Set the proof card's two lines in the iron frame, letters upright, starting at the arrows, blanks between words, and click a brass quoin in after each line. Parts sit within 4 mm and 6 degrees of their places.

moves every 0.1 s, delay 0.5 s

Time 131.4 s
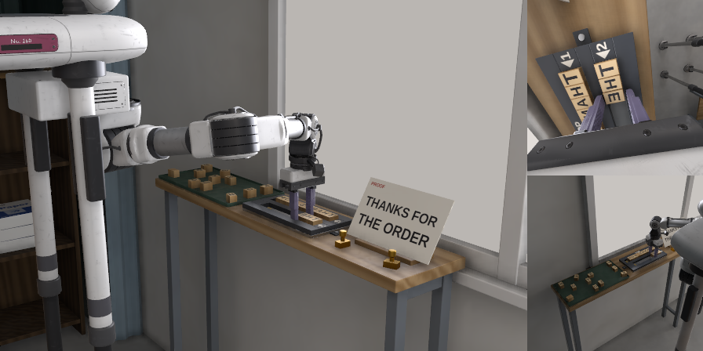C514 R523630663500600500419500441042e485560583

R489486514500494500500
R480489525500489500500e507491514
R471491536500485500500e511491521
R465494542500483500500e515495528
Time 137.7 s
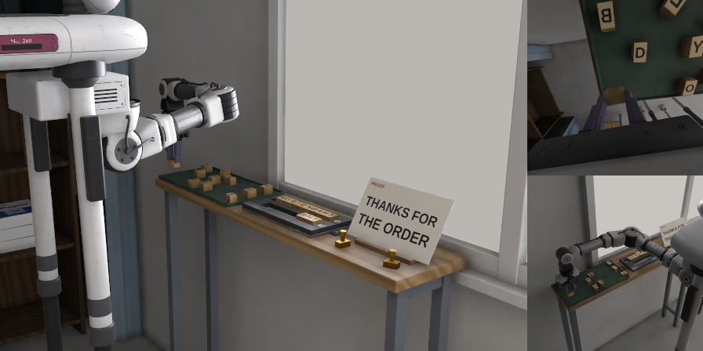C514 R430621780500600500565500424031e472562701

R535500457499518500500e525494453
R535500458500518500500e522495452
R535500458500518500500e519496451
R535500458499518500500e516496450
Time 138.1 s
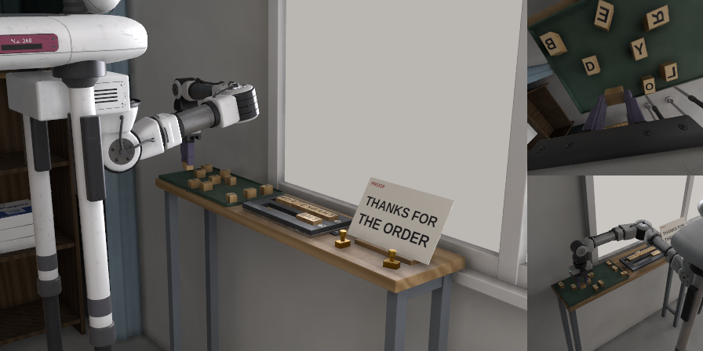C514 R444619763500600500544500410031e486558683

R535500458499518500500e512496450
R535500458499518500500e509496449
R535500457500518500500e506497447
R535500457500518500500e503498447
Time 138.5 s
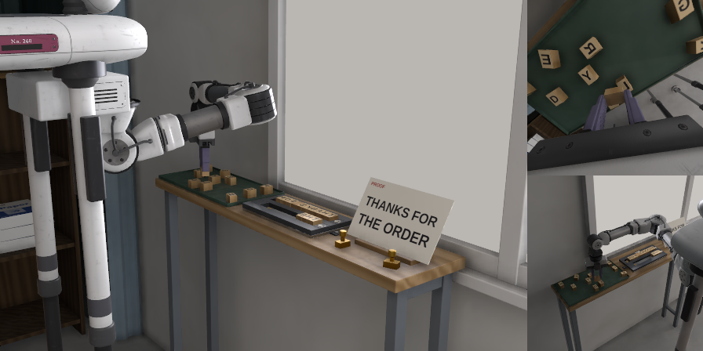C514 R460619742500600501515500401031e496556662

R535500458499517500500e499496450
R535500458499517500500
R535500458499518500500
R535500458500518500500e491499453
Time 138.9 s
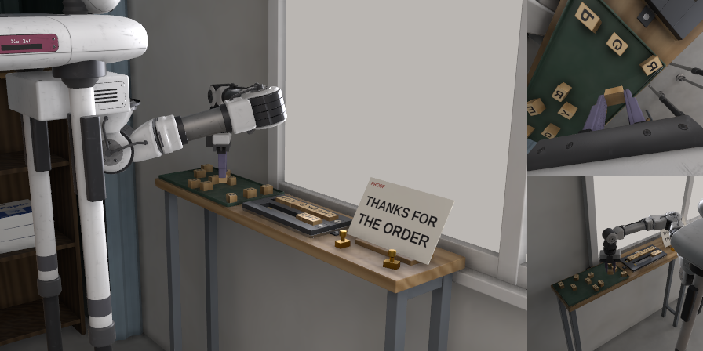C514 R475619724500600501488501401031e500555640

R535500458500518500500e489499456
R535500458500518500500e487499458
R535500458500518500500e485498461
R535501457499518499500
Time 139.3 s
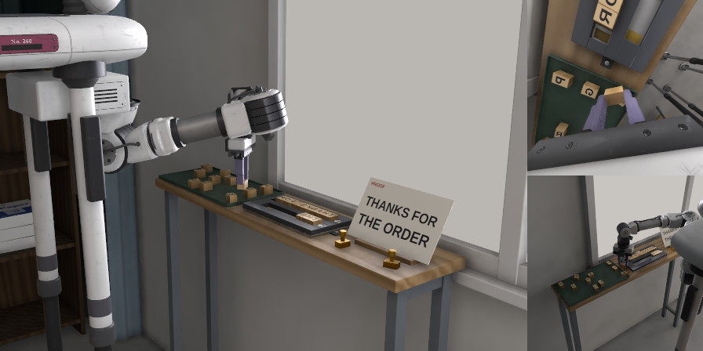C514 R488619708500600500466500406031e499554619

R535502458499518499500
R533504460500517500500
R529506464500515500500e487503476
R522506473500511500500e491501485
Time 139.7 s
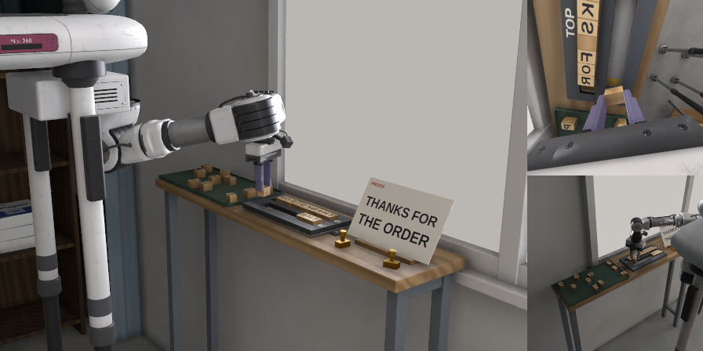C514 R503619690499600500442500418031e493554600

R515505482500507500500e494501490
R508504491499504500500
hold
hold
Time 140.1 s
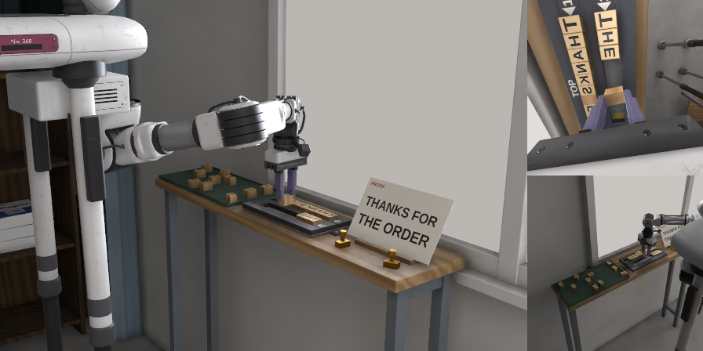C514 R516621672500600500424500435031e487555588

hold
R500503500
R500507499
R500510499
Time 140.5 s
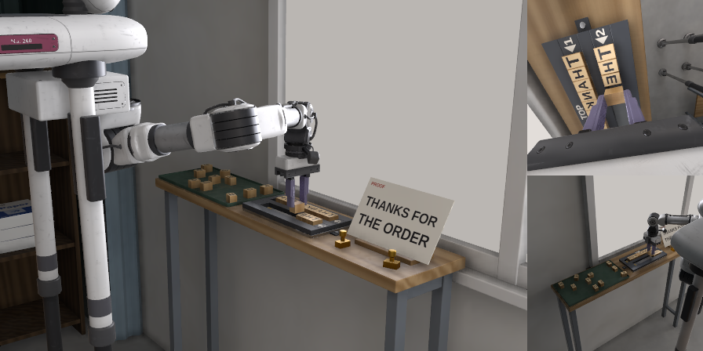C514 R520623667500600499419499441031e485556585

R500510499
R501509499
R501509499
R501507499
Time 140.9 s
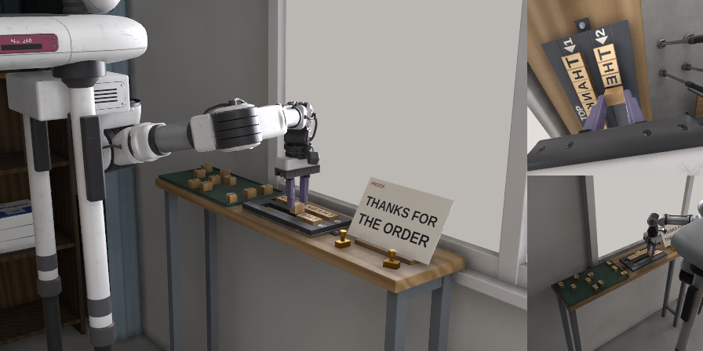C514 R520624667500600499420499441031e486556585

R501505499
hold
hold
R500503500500500500511
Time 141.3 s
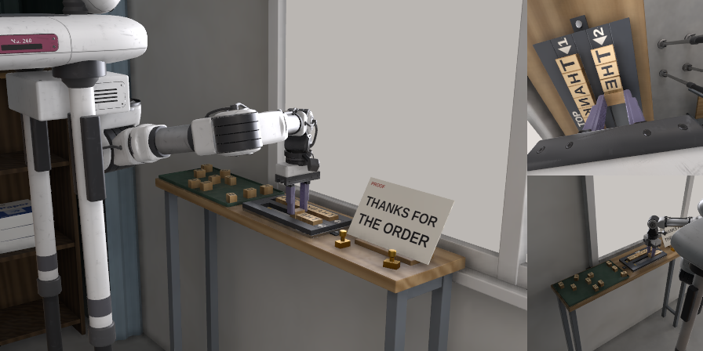C514 R520628667500600499420499441031e486559585

hold
hold
hold
hold
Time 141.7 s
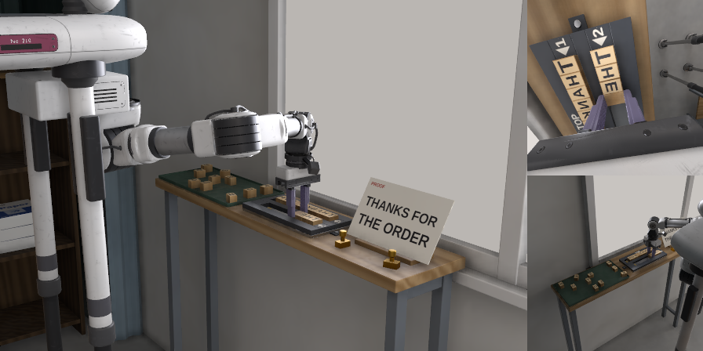C514 R521629667500600500420500440031e486559585

hold
R500495500
R500489500
R497486504500496500500
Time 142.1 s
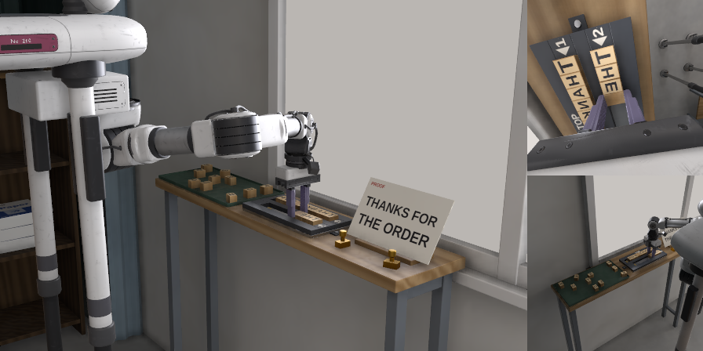C514 R521629667500600500420500440041e486560585

R491486510500489500500
R483489519500480500500e505493510
R475492527500471500500e508494515
R471495532500466500500
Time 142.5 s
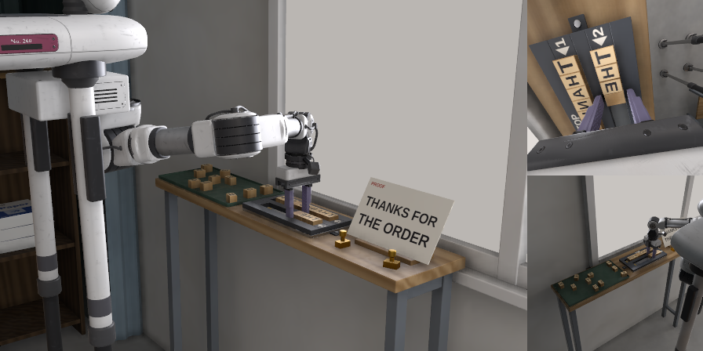C514 R521628667500600500420500440042e486559585

R470498534500465500500
R470499534500465500500
R470500534500465500500e514504529
R470500533500465500500e513502531
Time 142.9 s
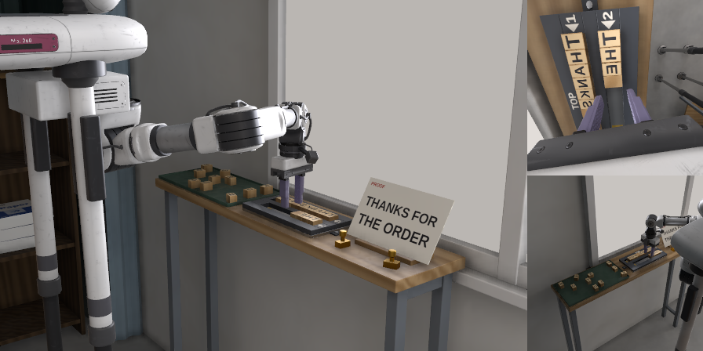C514 R512622676500600500444500417042e488556589

R470500533500465500500e512502532
R470500534500465500500e512504534
R470500534500465501500e511505536
R470500534500465501500e509503539
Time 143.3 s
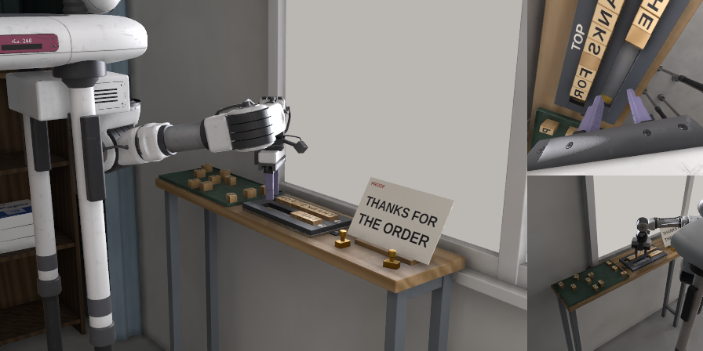C514 R501622689500600500487500401042e494558599

R470501533500465500500
R470500533500465500500
R471500533500465500500
R471500534501465500500e501503542
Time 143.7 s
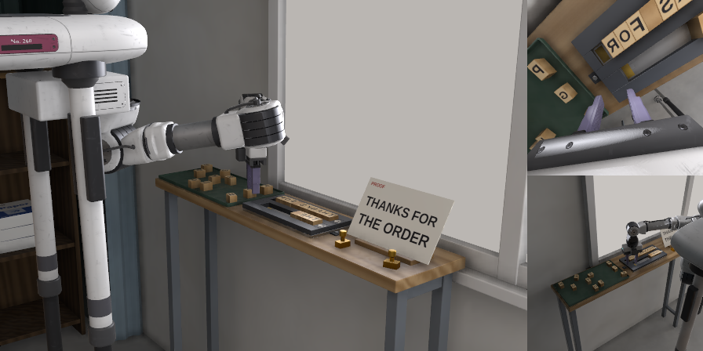C514 R489622703500600500538500408042e499559614

R470500534501465500500e499502542
R470500533500465500500e497503543
R470500533500465500500e495506543
R470501534500465500500e492505544
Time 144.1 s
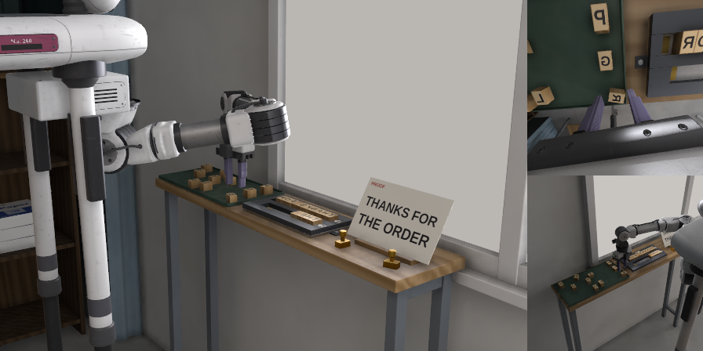C514 R475622719500600499583499444042e501562632

R470500534500465500500e490505543
R471500532500466500500e488504541
R473501530501468500500e487504537
R478502525501473500500e488503530
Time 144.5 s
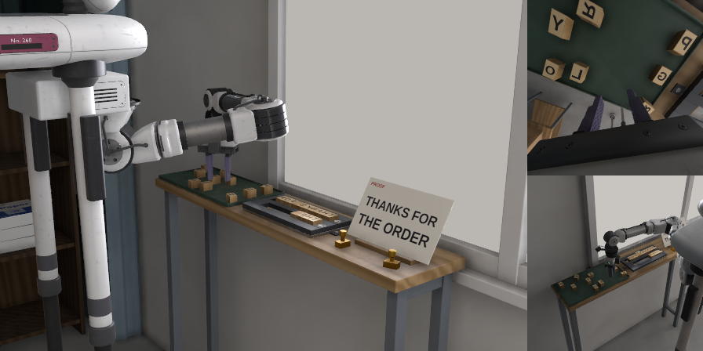C514 R462622734500600500600500493042e500563650

R484502518500481501500
R491501510500489501500
R496500504
hold
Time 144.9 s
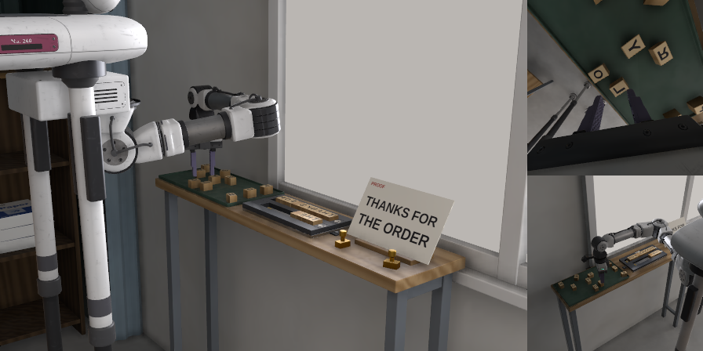C514 R452622746500600500593500536042e495565668

hold
hold
R500507500
R499513500
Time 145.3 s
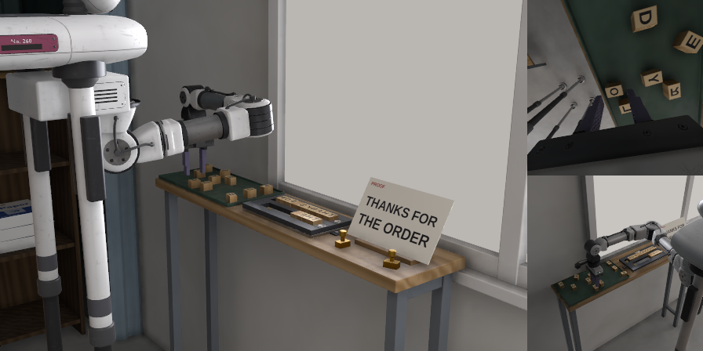C514 R447623751500600499585501553042e493566674

R499515500
R500512500
R500509499
R500506499
hold
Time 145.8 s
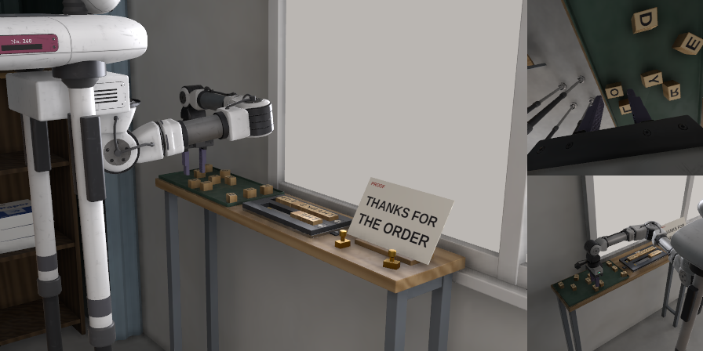C514 R447626751500600500585501553042e493567674

hold
R500500500500500500460
R500500500500500500460
R500500500500500500460
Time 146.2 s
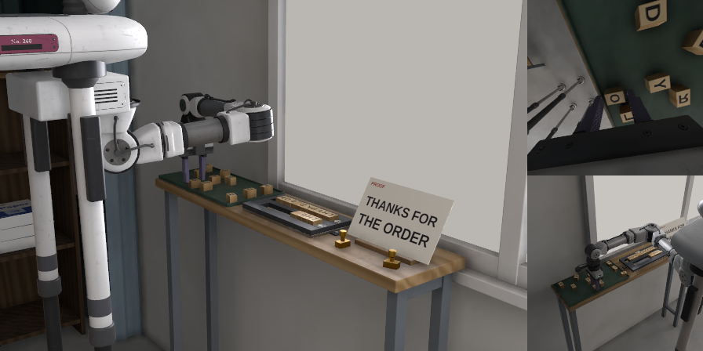C514 R447629751500600500585501553042e493570674

R500500501500500500462
hold
R500500500
R500499499
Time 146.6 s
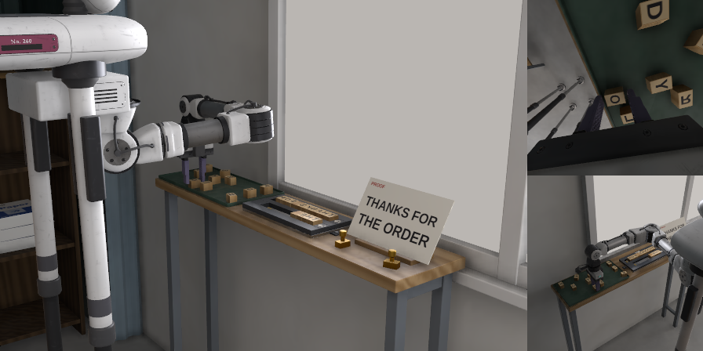C514 R447630751500600500585501553038e493570674

R500494500
R500488500e499490500
R500482500
R500480500
R500486500
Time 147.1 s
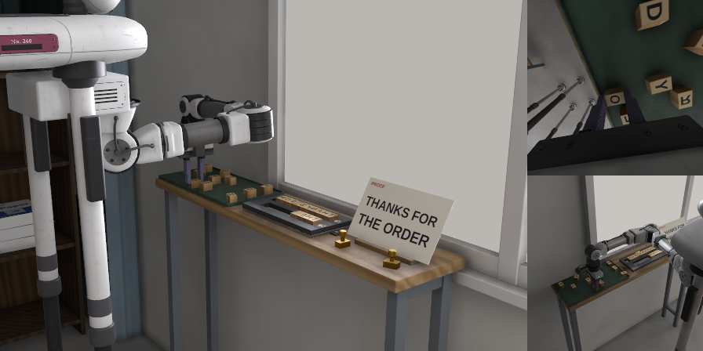C514 R447630751500600500585501553031e493570674

hold
hold
hold
hold
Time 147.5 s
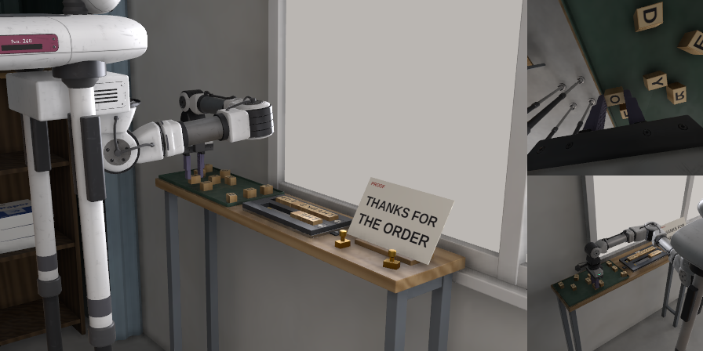C514 R447624751500600500585500553031e493566674

R508497491
R517495481500499500500
R528494470e515495462
R535495462500499500500
R538497458
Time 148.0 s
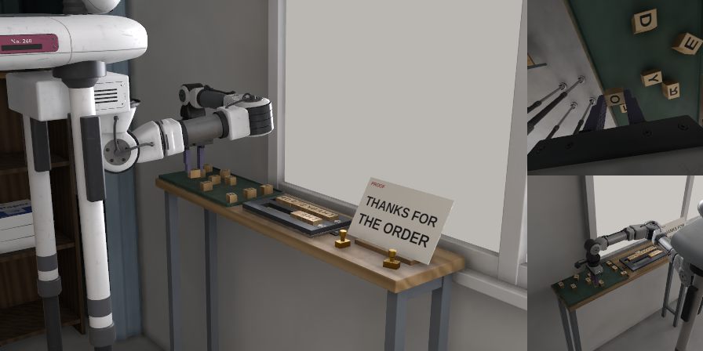C514 R447622751500600500585501553031e493565674

R538500457499499500500e512503446
R539501458499498499500e508501447
R539500458e505502445
R538500458500499500500e501503446
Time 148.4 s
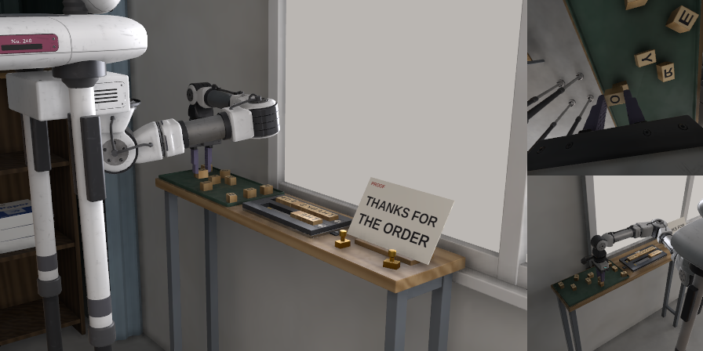C514 R457619739500600500584500554031e498564659

R538500457500499500500e498505446
R538500457e494503449
R538500458499499500500e492504451
R538500458499498500500e490506455
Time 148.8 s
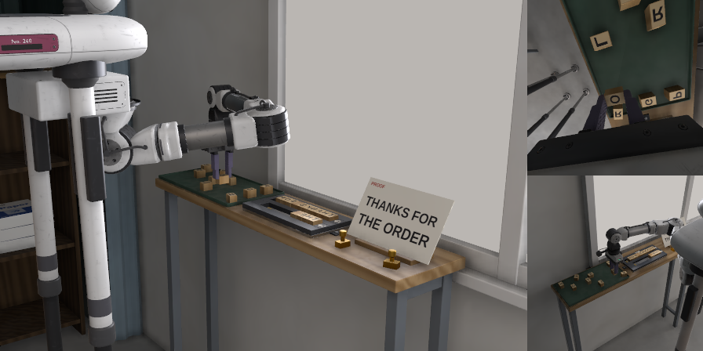C514 R473619721500600500583500556031e502566636

R539500458e488505457
R539501458500499499500e486504460
R538501458500499500500e484503461
R535503460500499500500e485505468
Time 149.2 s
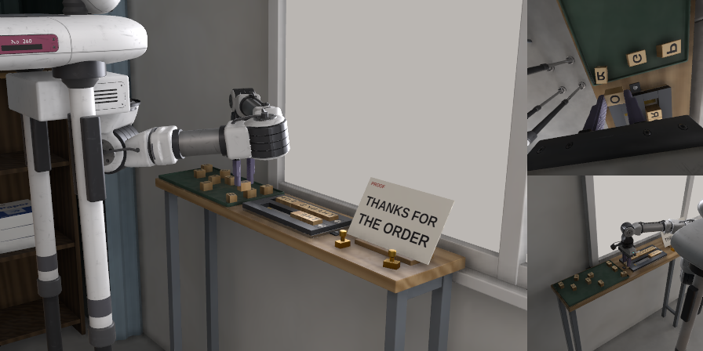C514 R491619700500600500582500557031e500568614

R532505464e487505475
R525506473
R517506482500499499500
R508504492
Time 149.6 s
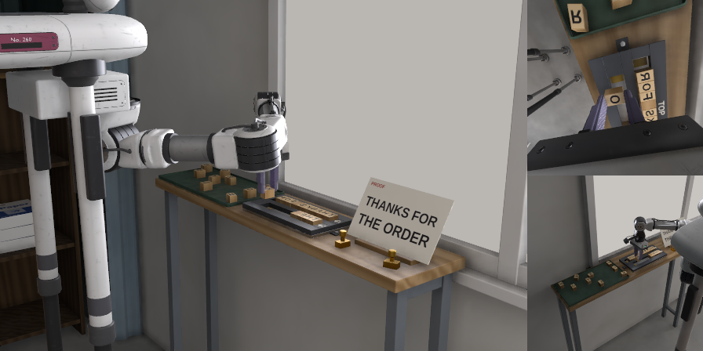C514 R505620685500600500581500559031e494570596

hold
R500500500
hold
R500500500
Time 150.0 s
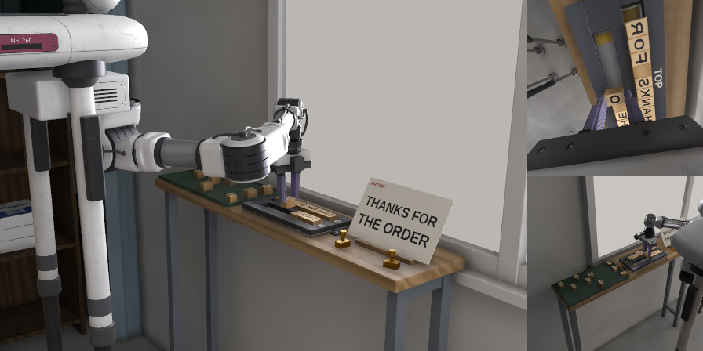C514 R517622672500600500580500560031e489572587

R501504500
R501508499
R501510499
R501509499
R501509499
R501509498
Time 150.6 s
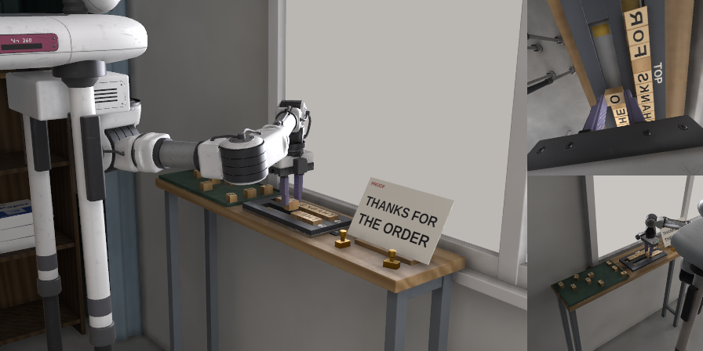C514 R517623672500600500580500560031e489573587

R501508499
R501505499
hold
hold
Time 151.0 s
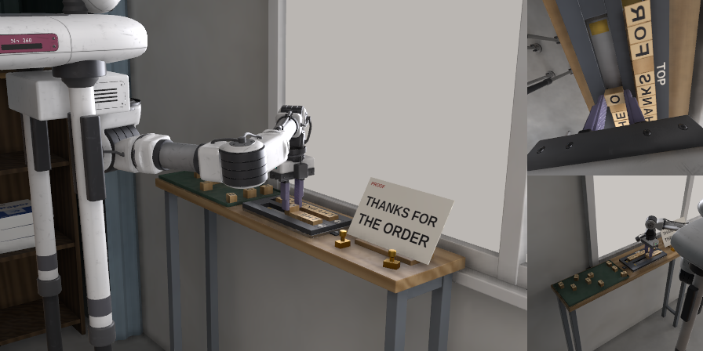C514 R517627671500600500580500560031e489575586

R500502500499500500511
hold
hold
hold
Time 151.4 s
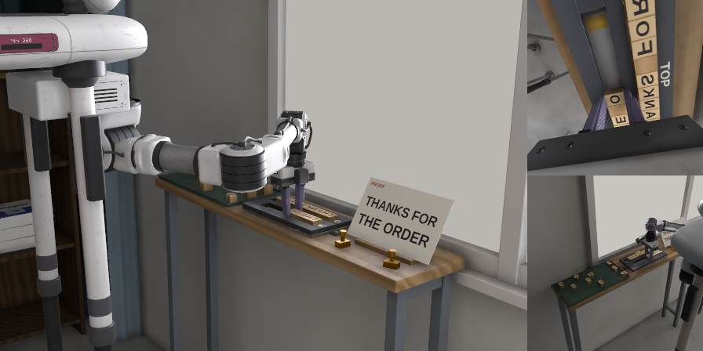C514 R518629671500600500580500560031e489577586

R500495500
R500489500
R497486503500504500500e501490502
R491487508500511500500e503489506
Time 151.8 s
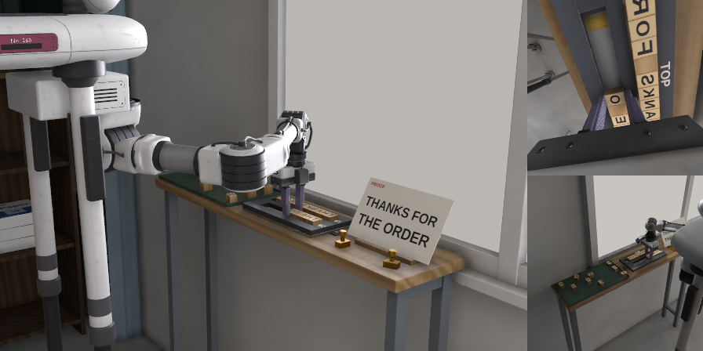C514 R518630671500600500580500560042e489577586

R484489516500521500500e505491508
R476491523500530500500e508493514
R472494527500535500500e510491520
R471498528500536500500e510491520
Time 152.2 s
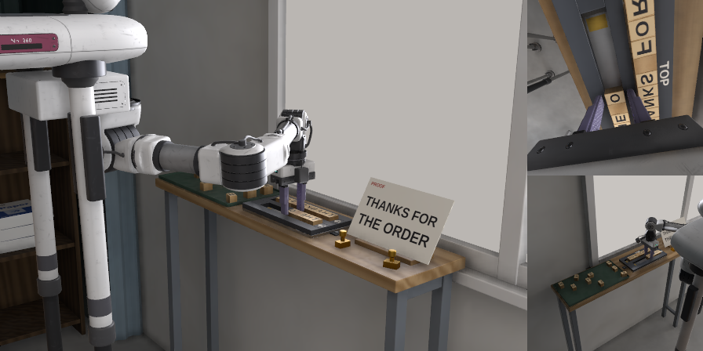C514 R518627671500600500581500559042e489574587

R472500528501537500500e510493523
R471501529501537501500e510494524
R471500528501537501500
R471500528500537500500
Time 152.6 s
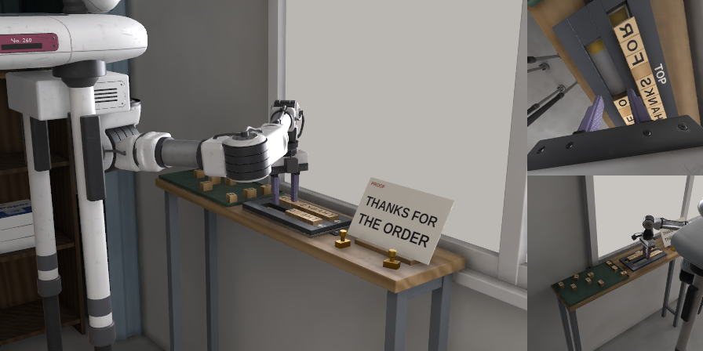C514 R510622679500600499596500529042e492571592

R471500528500537500500
R471500528500537500500e508491532
R472500527501536500500e506490531
R474501526501533500500e505492530
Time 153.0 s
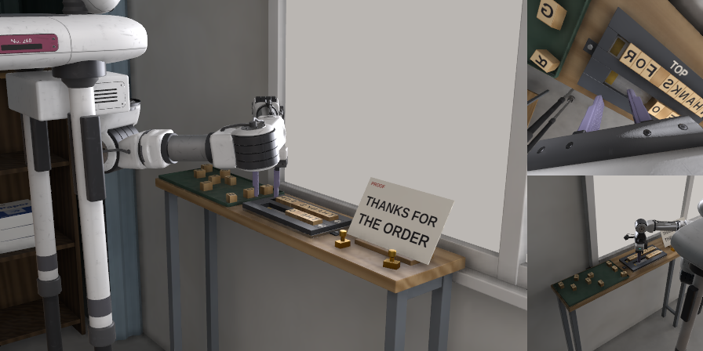C514 R498622691500600500597500475042e496567603

R479502521501528501500e503494526
R485502515500520501500
R491501509500512500500
R496500504500505500500
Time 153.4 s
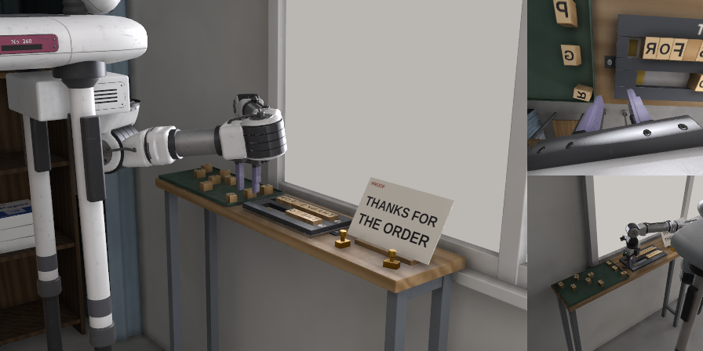C514 R486622703501600499570499429042e500564616

hold
hold
hold
hold
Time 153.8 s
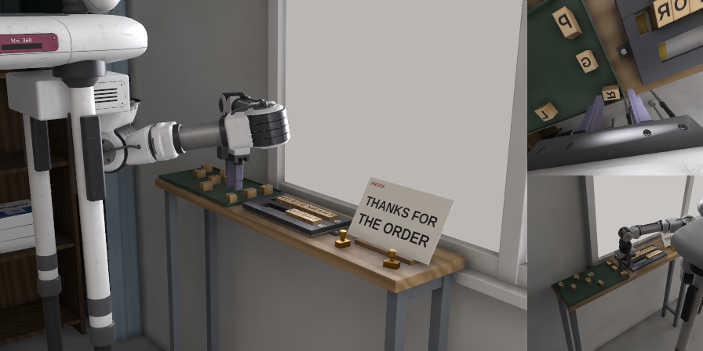C514 R477623711500600499541500409042e501562625

R499507499
R499514499
R500516500
R500513500
R500509500
